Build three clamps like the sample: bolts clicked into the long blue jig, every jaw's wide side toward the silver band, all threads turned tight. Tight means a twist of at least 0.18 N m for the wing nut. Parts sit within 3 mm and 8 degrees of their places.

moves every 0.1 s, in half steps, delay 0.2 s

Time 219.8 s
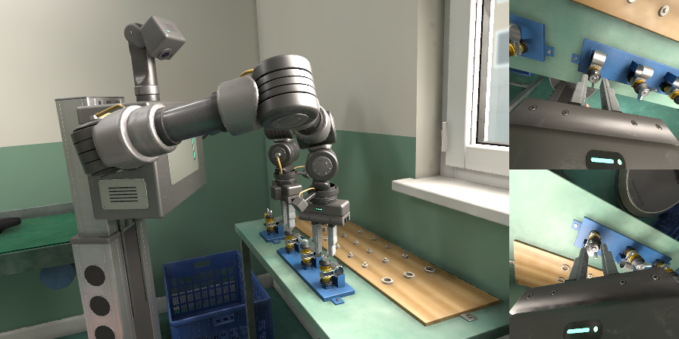C510 R536588447500600500419500559024e512494396 L520588499500600500534500406024e537484547

R500500500500498500500
R498502500 L500502500500500502500
R500502500500498500500
R500504500 L500504502
R500504500 L498504502
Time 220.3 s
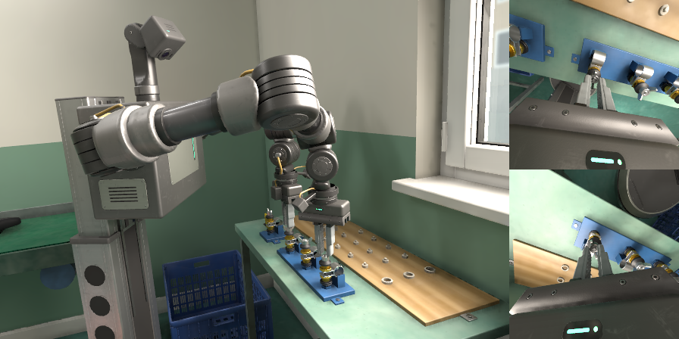C510 R536588447500600500418500558013e512494396 L521588499500600500534500406013e537485547

R500506500 L498506500
R500506500
R500506500 L500504500
L500504500
R500502500500500500487 L500502500500500500487
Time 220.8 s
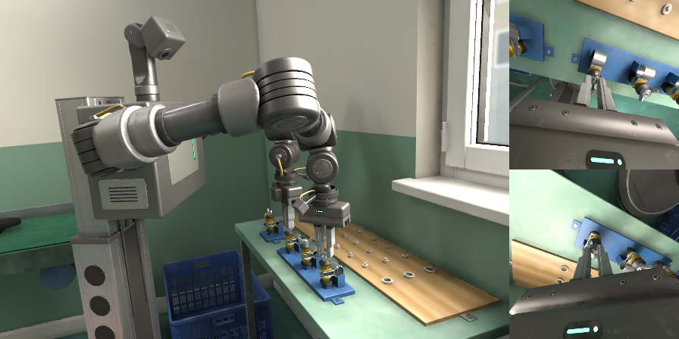C510 R537589447500600500418500557013e512495397 L520589499499600500534500406013e538486547

L500502500
hold
hold
hold
hold
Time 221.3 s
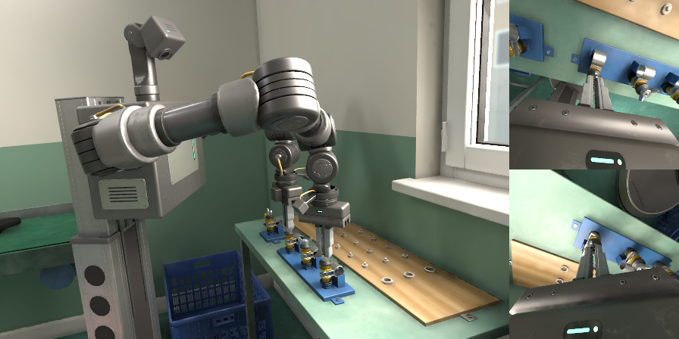C510 R536589447500600500418500557006e512495397 L520589499500600500534500406006e538486547

L500500500
R500498500 L500498500
R500494500 L500494500
R500492500 L500492500
L500492500
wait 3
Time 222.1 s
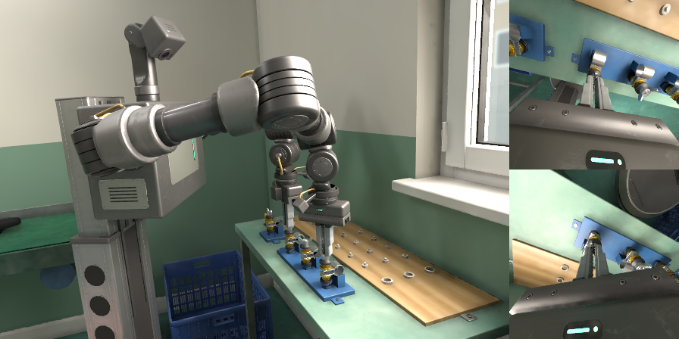C510 R537588447500600500418500557006e512494396 L521588499499600500534500406006e538485547

R498502500 L500502500
R498506500 L500508500
R498514500 L500514502
R500518500 L498520500
R500526500 L500526502
R500532498 L502530500
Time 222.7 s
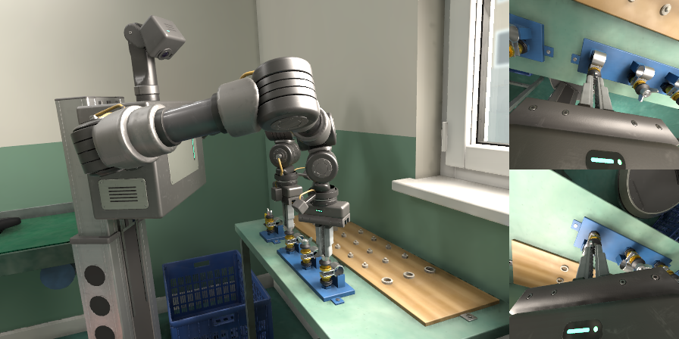C510 R536589447501600500418501557006e512495396 L520589499500600500534500406006e538486547

R502532498 L502532500
L502530502
R502520498 L502520502500500502500
R500510498 L502508500
R500502498e498492500 L502502500e498492498
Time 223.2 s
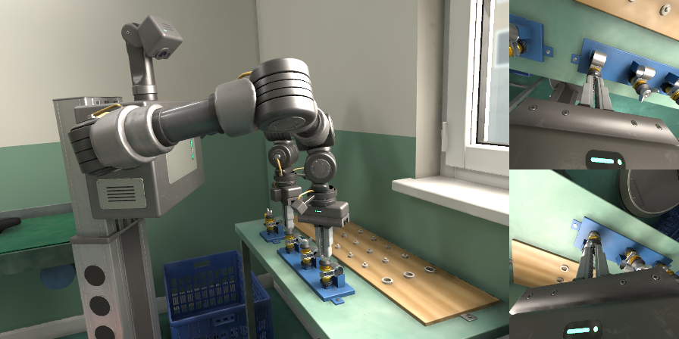C510 R536589447501600500418501558006e512495397 L520589499501600500534500406006e538486547

R500498498 L500496500
R500496500
hold
hold
R500496500500500500516 L500496500500500500516
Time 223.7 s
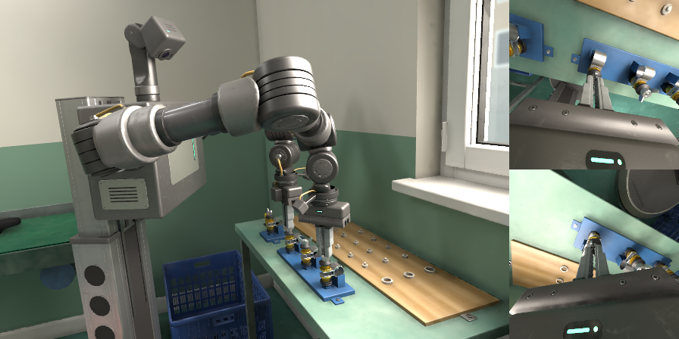C510 R536589447500600500418500557006e512494397 L520589499499600500534500406006e538485547

hold
hold
hold
hold
hold
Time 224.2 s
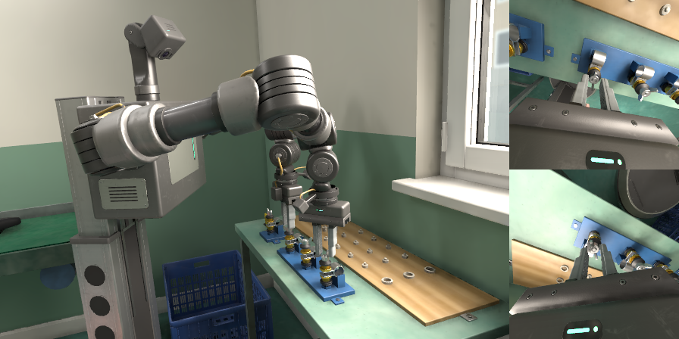C510 R536589447500600500418500557022e512494397 L520589499500600500534500406022e538485547

R500486500 L500486500
R498460500 L500458500
R498428496 L496426504
R495402487e475428490 L489404509
R492396479500500500540e465416483 L480398516500500500540
R489402471500500500540e460418478 L474404522500500500540
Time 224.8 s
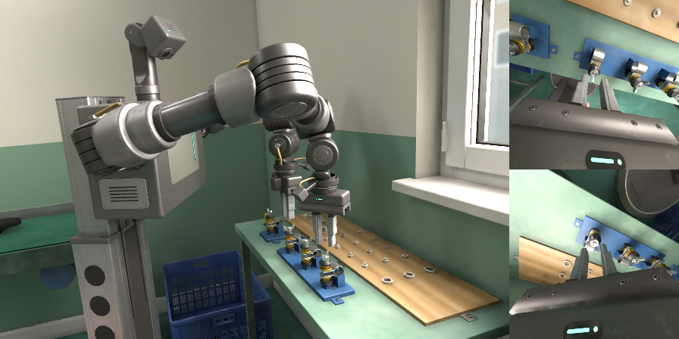C510 R536577446500600500418500557022e510486395 L520577500500600500534500406022e534475551

R487428467500500500540e460430478 L472428523502500500540
R489460465500500500540e468452479 L474460522502500500540
R492486473500500500540 L480486516500500500540
R499498486500500502540 L491498507500500502540
R500502496500500502540 L498502502500500502534
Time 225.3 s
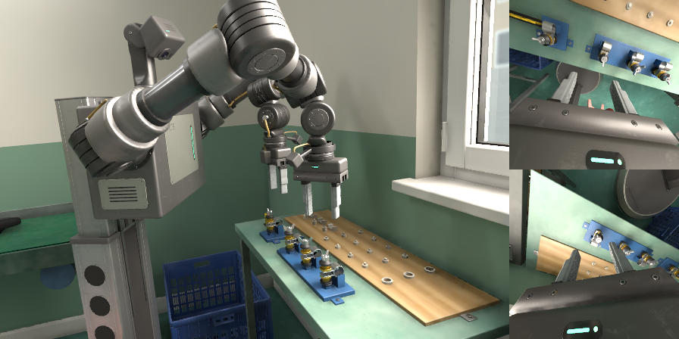C510 R534561438501600500418500557063e501471390 L514561505500600500534500406076e528463558

R500502500500500500532
hold
hold
hold
hold
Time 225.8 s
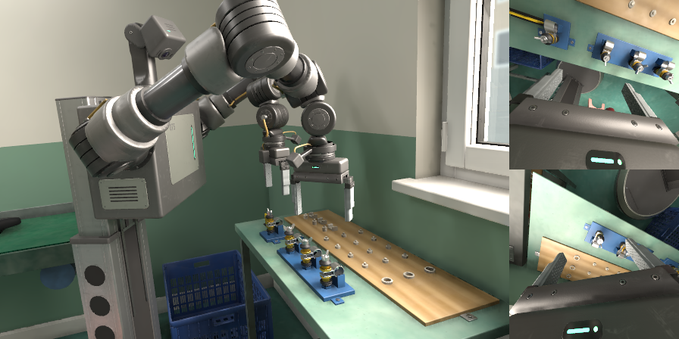C510 R534562438500600500418500558110e501471389 L513562505499600500534500406110e528463558

hold
hold
hold
hold
hold
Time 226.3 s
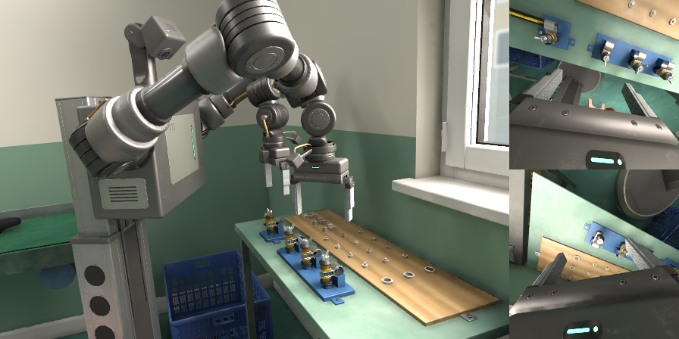C510 R534562438500600500418500557110e501471389 L514562505499600500534500406110e528463558

hold
hold
hold
hold
hold
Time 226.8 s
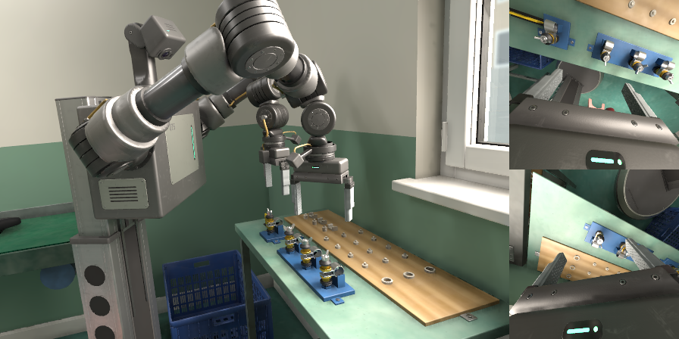C510 R534562438500600500418500557110e501471389 L514562505499600500534500406110e528463558

done
